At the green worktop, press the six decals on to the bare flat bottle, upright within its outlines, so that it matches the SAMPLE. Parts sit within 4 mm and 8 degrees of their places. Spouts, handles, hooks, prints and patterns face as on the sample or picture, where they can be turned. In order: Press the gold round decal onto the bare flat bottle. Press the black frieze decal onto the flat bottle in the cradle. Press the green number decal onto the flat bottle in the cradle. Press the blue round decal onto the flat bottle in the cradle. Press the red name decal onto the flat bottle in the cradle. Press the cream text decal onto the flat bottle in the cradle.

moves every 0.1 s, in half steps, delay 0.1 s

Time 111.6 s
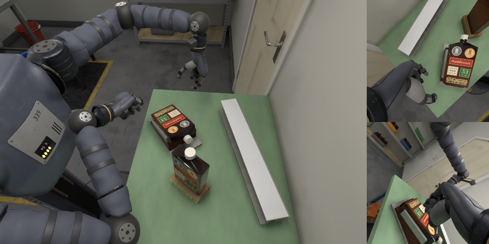C553 R455637369548584527529456585000t521544581i518548625m506544575r490540566l478539560e459637268 L500635404438579497425443533038t515490624i515417626m506457574r490460566l479461560e440589448

hold
hold
hold
hold
hold
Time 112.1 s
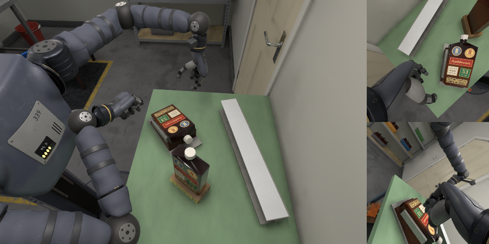C553 R455637369548584527529456585000t521544581i518548625m506544575r490540566l478539560e459637268 L500635404438579497425443533038t515490624i515417626m506457574r490460566l479461560e440589448

hold
hold
hold
hold
hold
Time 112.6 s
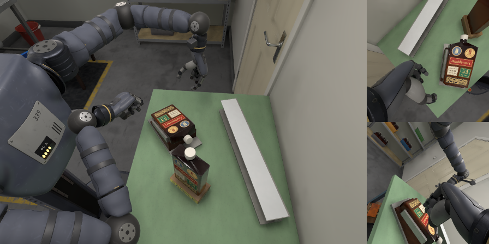C553 R455637369548584527529456585000t521544581i518548625m506544575r490540566l478539560e459637268 L500635404438579497425443533038t515490624i515417626m506457574r490460566l479461560e440589448

hold
hold
hold
hold
hold
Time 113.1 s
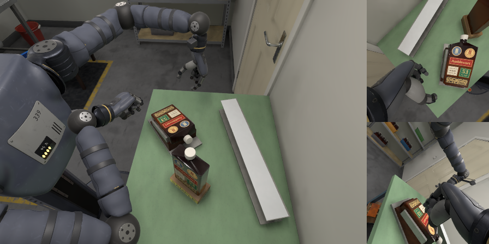C553 R455637369548584527529456585000t521544581i518548625m506544575r490540566l478539560e459637268 L500635404438579497425443533038t515490624i515417626m506457574r490460566l479461560e440589448

done
